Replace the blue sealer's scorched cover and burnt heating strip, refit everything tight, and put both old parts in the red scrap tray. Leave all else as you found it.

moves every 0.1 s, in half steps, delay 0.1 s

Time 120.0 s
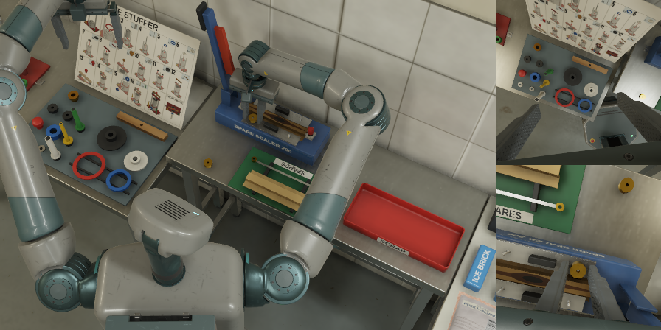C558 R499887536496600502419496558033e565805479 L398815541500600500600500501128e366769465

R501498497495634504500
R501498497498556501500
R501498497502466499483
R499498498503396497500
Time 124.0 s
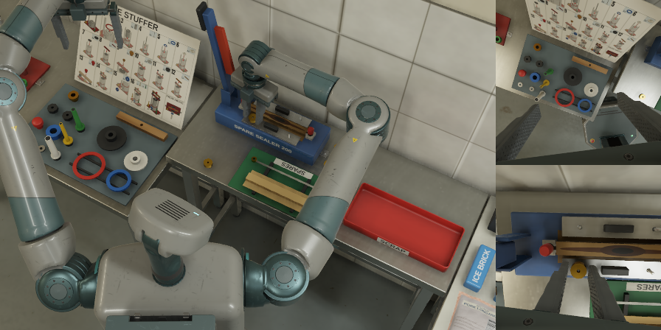C558 R499887536497600502566504425033e568817481 L398815541500600500600500501128e366769465

R499498498495650504500
R499498498495648504500e495482498
R501498497493648505500
R501496497495648504500
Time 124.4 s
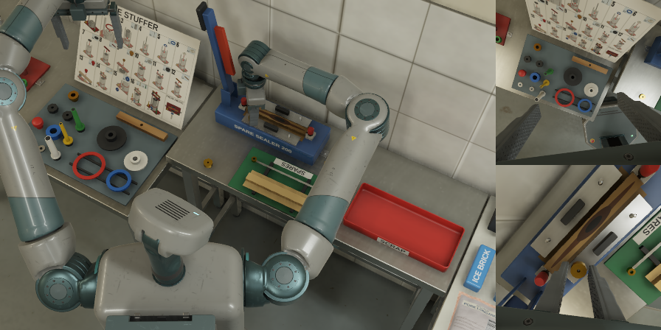C558 R499887536496600502489502401033e568814480 L398815541500600500600500501128e366769465

R501498497495650504500
R499498498495650504500e491480499
R499498498495650504500
R499496498495650504500
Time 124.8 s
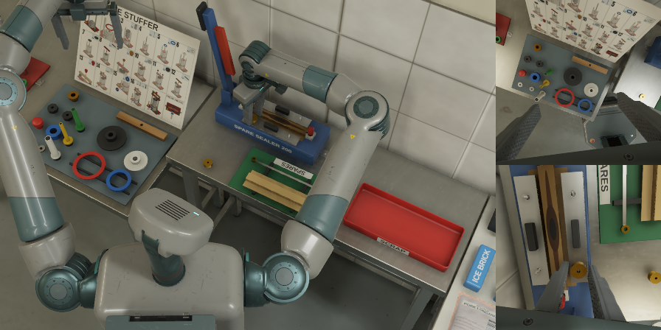C558 R499887536496600502419498441033e567811480 L398815542500600500600500501128e366769465

R499498498494650502500
R499498498494648502500e487478499
R499498498493648503500
R499498498495648504500
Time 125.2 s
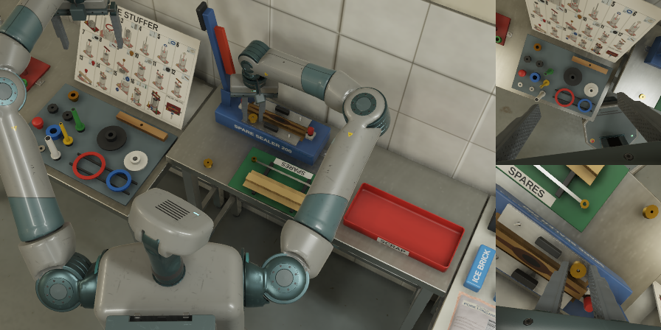C558 R499887536497600502402496520033e566807479 L398815542500600500600500501128e366769465

R499496498495650504500e487476499
R500498496495650504500
R501498497495634504500
R501498497498558501500
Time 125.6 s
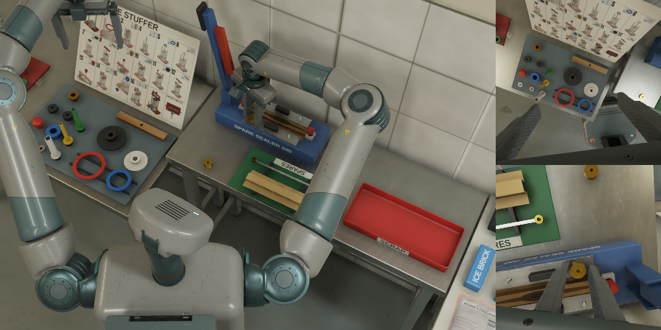C558 R499887536496600502448496586033e565803478 L398815541500600500600500501128e366769465

R499498498502468499483e496508506
R499498498503396497500
R499498498505362496500
R499498498506352498500
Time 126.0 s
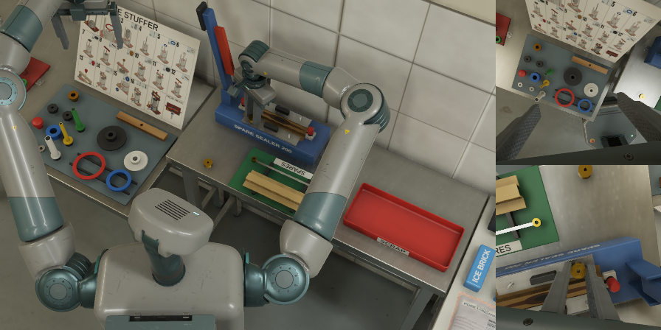C558 R499887536496600502424496565024e565804479 L398815542500600500600500501128e366769465

R499498498507350497500e505528507
R499498498507352497500
R499498498507352497500
R499498498506352498500
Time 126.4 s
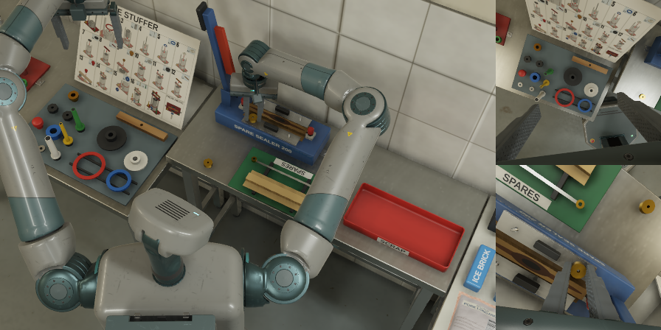C558 R499887536497600502401497487024e566808479 L398815541500600500600500501128e366769465

R499498498506350498500e503526507
R499498498506350498500
R499498498507350497500
R499498498507350497500
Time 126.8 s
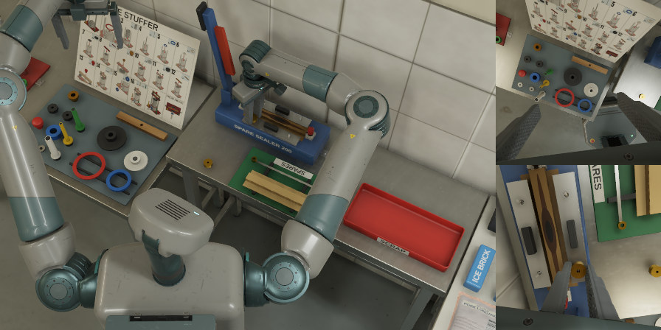C558 R500887536496600502443499418024e568812480 L398815541500600500600500501128e366769465

R499498498507350495500e497522508
R499498498507350495500
R499498498507350497500
R499500498507352497500e500518504
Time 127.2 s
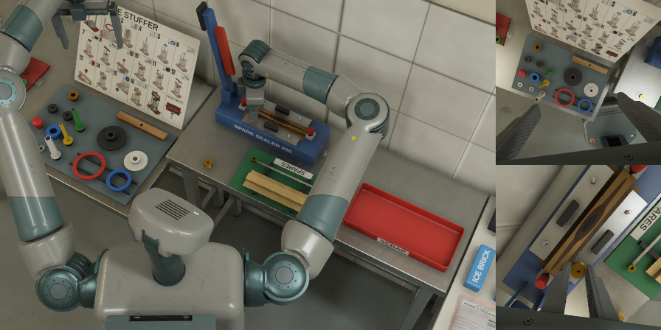C558 R500887536497600502523502403024e568816481 L398815542500600500600500501128e366769465

R499500498506352498500
R499500498507350497500
R499500498506350498500
R499500498507350497500e498516505
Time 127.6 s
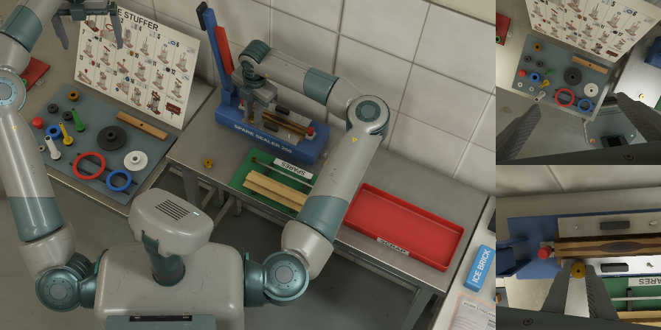C558 R499887536496600502587504451024e569818481 L398815541500600500600500501128e366769465

R499500498506350498500
R499500498507350497500
R499500498506366498500
R499500498504444498500
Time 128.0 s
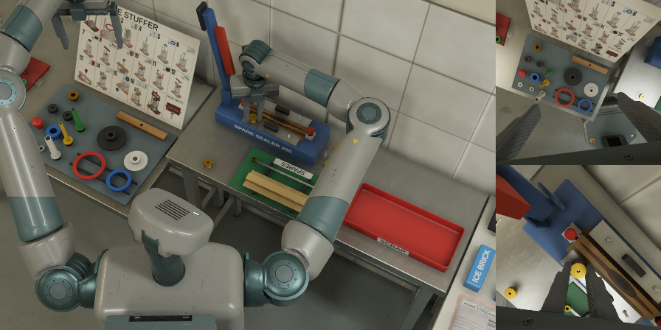C558 R499887536496600502595503531024e569821481 L398815541500600500600500501128e366769465

R499500498500532500510e494496502
R499500498496604502509
R499498498494636502500
R499496498494646502500
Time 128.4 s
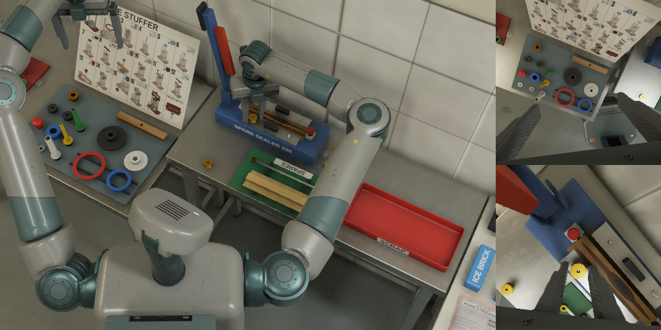C558 R499887536496600502600504499033e569820481 L398815542500600500600500501128e366769465

R499496498494648502500e492484501
R499498498495650504500
R499498498495650504500
R501498497495650504500
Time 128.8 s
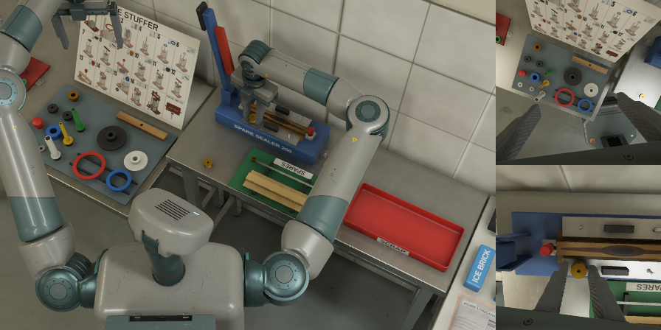C558 R499887536496600502566504425033e568817481 L398815541500600500600500501128e366769465

R501498497495650504500e495480498
R499498498495650504500
R499498498495650504500
R498496496495648504500
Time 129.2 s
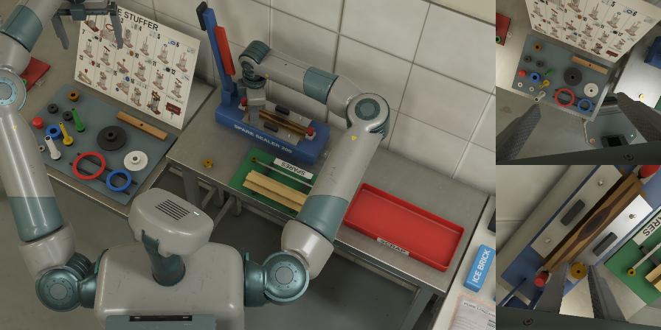C558 R499887536496600503489502401033e568814480 L398815541500600500600500501128e366769465

R501498497493648505500
R501498497493648505500e491480499
R499498498494650502500
R499498498494650502500
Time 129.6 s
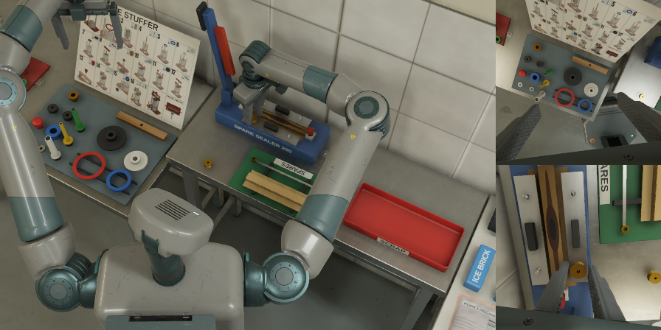C558 R499887536496600502419498441033e567811480 L398815542500600500600500501128e366769465

R499498498494650502500
R499498498495650504500
R499498498495650504500e488478498
R499498498495650504500
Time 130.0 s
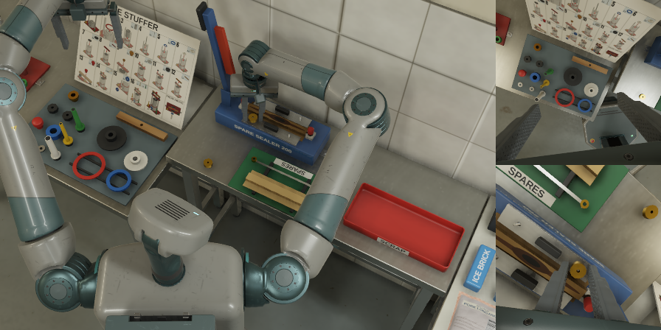C558 R499887536496600502402496521033e566807479 L398815542500600500600500501128e366769465

R499496498494648502500
R501496497494648502500
R501498497494642502500e484474498
R501498497497604503500
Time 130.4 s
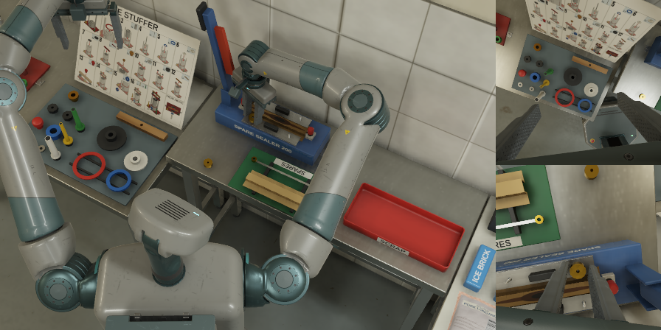C558 R499887536496600502449496586033e564803478 L398815541500600500600500501128e366769465

hold
hold
R499498498500506500500
hold
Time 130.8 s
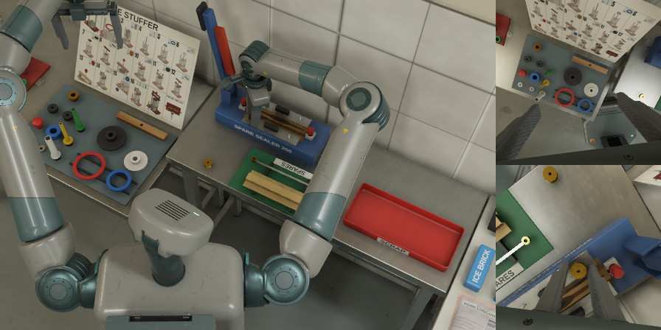C558 R499887536496600503472496596033e564801478 L398815541500600500600500501128e366769465

hold
hold
R499498498502454499483
R499498498503408497500
R501500497505368496500
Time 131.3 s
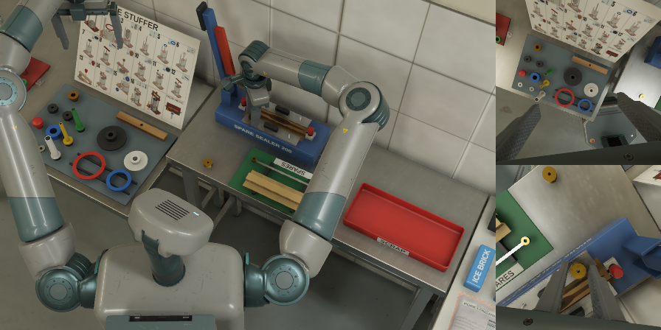C558 R499887536496600502462496593024e564802478 L398815541500600500600500501128e366769465

R500500500505356496500
R500500500506352498500e508530508
R500498500506350498491
R500500500508350499500
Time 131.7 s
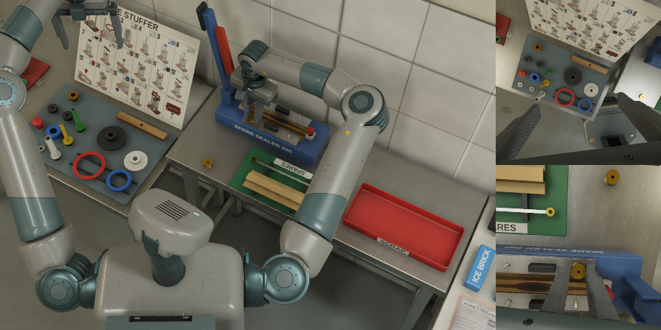C558 R499887535497600501408496538024e566807479 L398815541500600500600500501128e366769465

R500500500508350499500
R500500500508352499500e506524504
R500500500506350498500
R497500499507350497500
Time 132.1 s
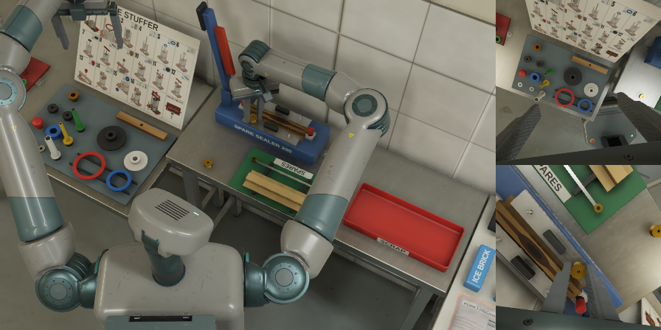C558 R500887535496600502410497457024e567810480 L398815541500600500600500501128e366769465

R497500499507350497500
R497500499507350497500
R497500499507350497500e501522506
R497500499507350497500
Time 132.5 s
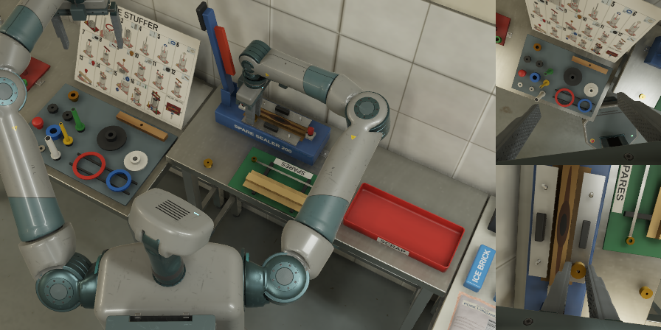C558 R500887536496600502471501404024e568814480 L398815542500600500600500501128e366769465

R497500499507352497500
R497498499507352497500
R497498499506350498500e498518505
R497498497506350498500
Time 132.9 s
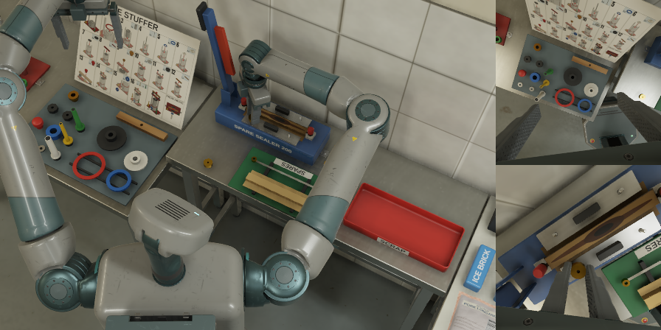C558 R500887536496600502551503414024e568817481 L398815542500600500600500501128e366769465

R498500496507350497500
R498500496507350497500
R498500496507350497500e498518505
R498500496506350498500
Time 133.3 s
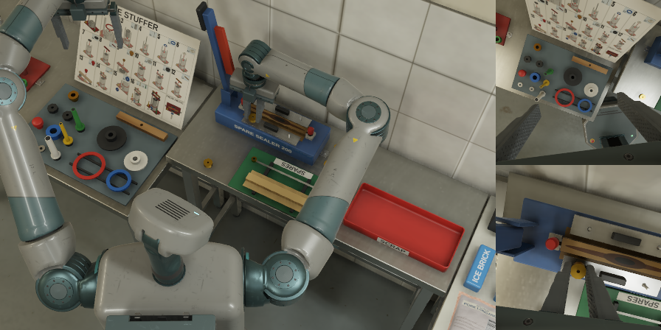C558 R500887536496600502598504480024e569820481 L398815542500600500600500501128e366769465

R498500496506366498500
R498500496502442499500
R498500496498532501510e494496502
R498500496496604502509
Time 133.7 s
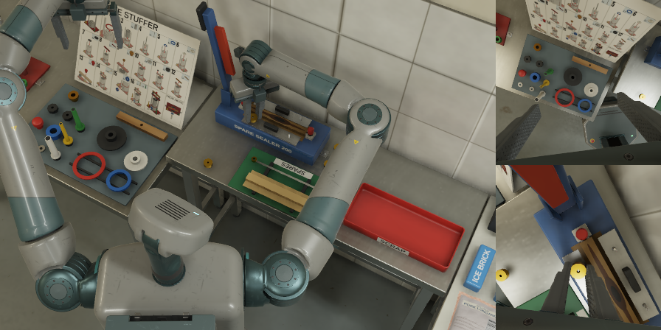C558 R499887536496600502592503539024e569821481 L398815541500600500600500501128e366769465

R499500498494636502500
R500496500494646502500
R500496500495648504500
R501498497495650504500e494484501
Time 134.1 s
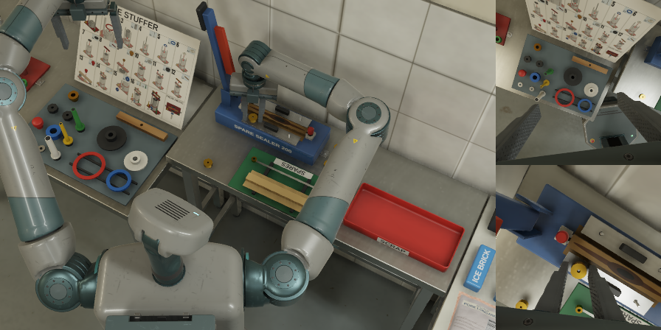C558 R499887536496600502595504468033e568819481 L398815541500600500600500501128e366769465

R501498497495650504500
R501498497495650504500
R499496498495650504500
R499498498493650505500e492484501
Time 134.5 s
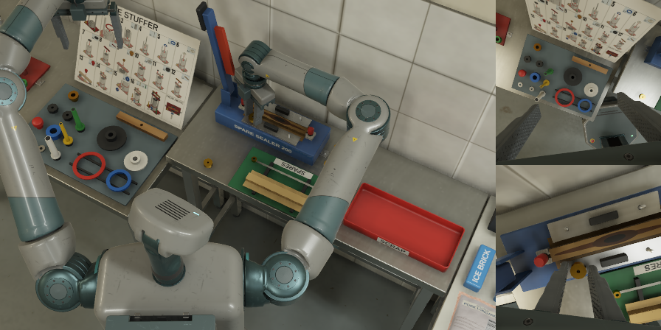C558 R499887536496600503540504408033e568816480 L398815541500600500600500501128e366769465

R499498498493650505500
R499498498493650505500
R499498498494648502500
R501498497494648502500e489482500
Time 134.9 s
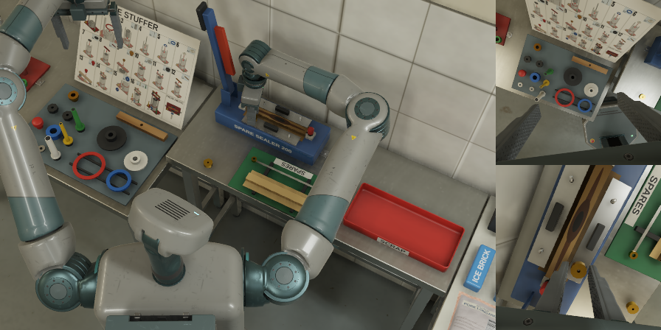C558 R499887536496600502459500409033e568813480 L398815541500600500600500501128e366769465

R499498498494648502500
R499498498495650504500
R499498498495650504500
R501498497495650504500e488474498
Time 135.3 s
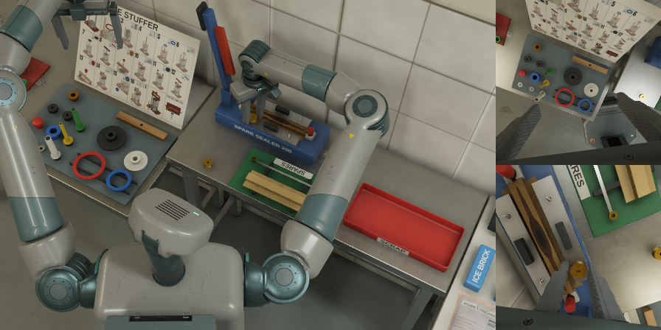C558 R499887536496600502405497469033e567810480 L398815541500600500600500501128e366769465

R499496498494650502500
R498496496494650502500
R498498496494650502500
R501498497495648504500
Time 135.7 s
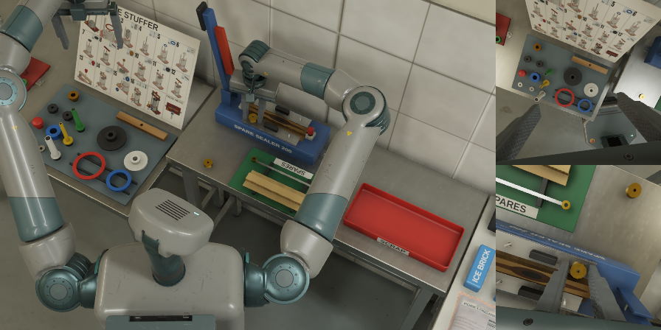C558 R499887536496600502413496550033e565805479 L398815541500600500600500501128e366769465

R501498497495634504500
R501498497498556501500
R499498498502468499483e496508506
R499498498503396497500
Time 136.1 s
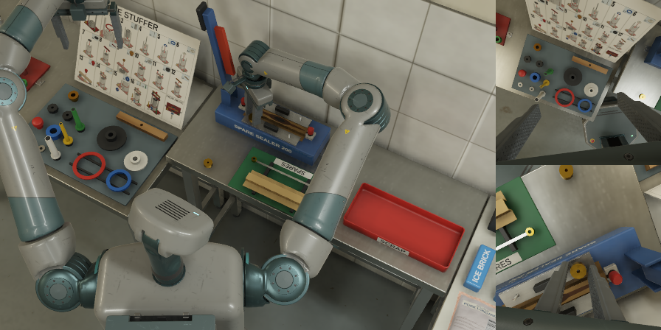C558 R499887536496600502456496590033e565803478 L398815541500600500600500501128e366769465

R499498498506364498500
R499498498506354498500
R500498500506350498500e505528507
R499498498506350498500
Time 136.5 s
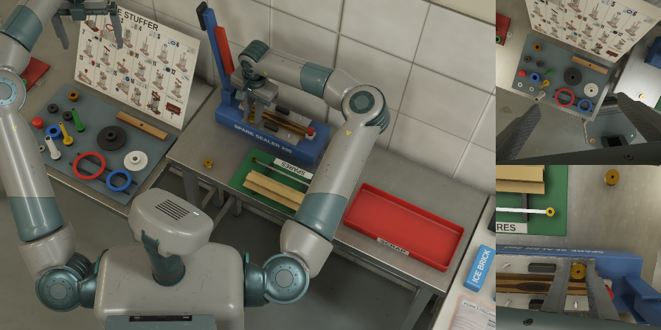C558 R499887536496600502408496539024e566807479 L398815542500600500600500501128e366769465

R499498498507350497500
R499498498507350497500
R499498498507350497500
R499498498506350498500e501522506
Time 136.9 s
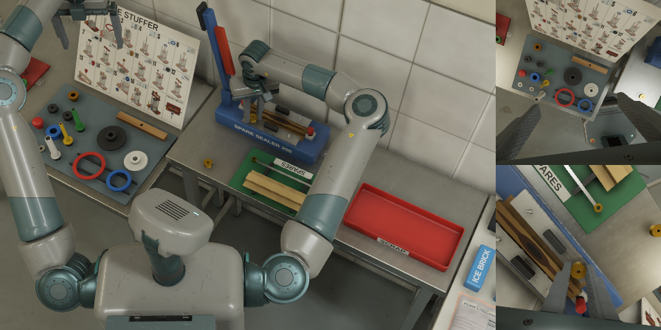C558 R499887536496600502410497457024e567811480 L398815541500600500600500501128e366769465

R499500498507352497500
R499500498507352497500
R499500498507350497500
R499498498507350495500e497522508
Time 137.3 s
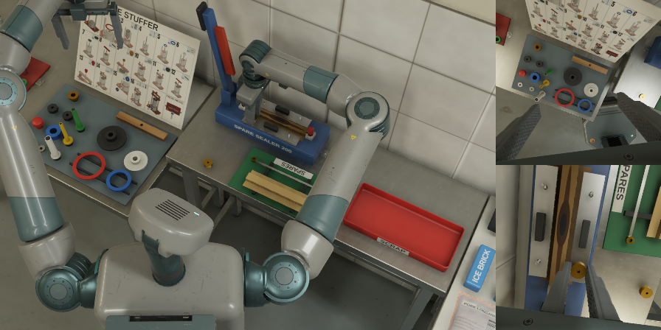C558 R500887536496600502471501404024e568815480 L398815541500600500600500501128e366769465

R499498498507350495500
R499498498507350497500
R499498498507350497500e498516505
R499500498506350498500
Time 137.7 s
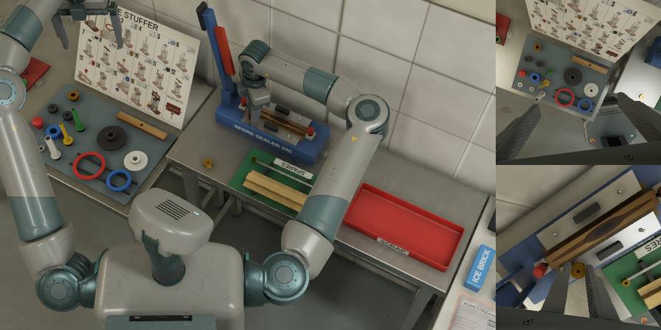C558 R500887536496600502551503414024e568818481 L398815542500600500600500501128e366769465

R499500498507350497500
R499500498507350497500
R499500498507352497500e498518505
R499500498506352498500
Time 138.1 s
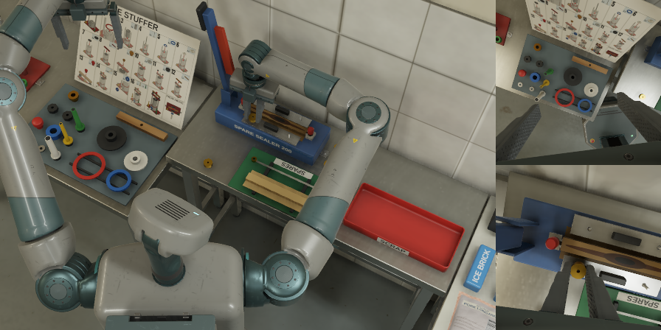C558 R499887536496600502598504481024e569820481 L398815541500600500600500501128e366769465

R499500498505358496500
R499500498503396497500
R499500498504442498500
R499500498502478499500
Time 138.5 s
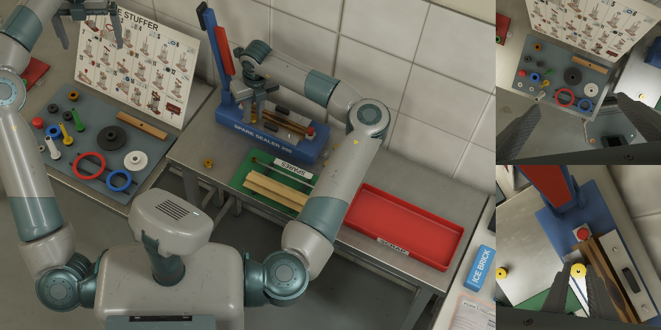C558 R499887536496600502587503550024e569822482 L398815541500600500600500501128e366769465

hold
hold
hold
R499500498498546501510e493492503
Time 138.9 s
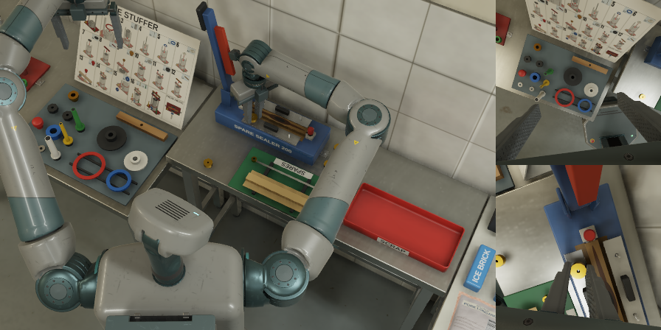C558 R499887536496600502584502554024e569822481 L398815541500600500600500501128e366769465

R499500498496592502509
R499498498496630502500
R499496498494644502500
R501496497494648502500e494486501
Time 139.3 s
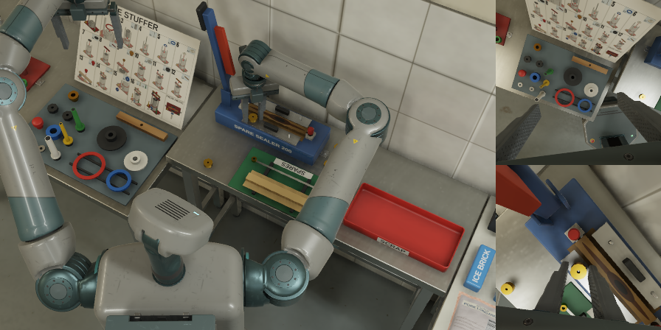C558 R499887536497600502600504499033e569820481 L398815542500600500600500501128e366769465

R499498498494650502500
R499498498495650504500
R499498498495650504500
R501498497495650504500e496486500
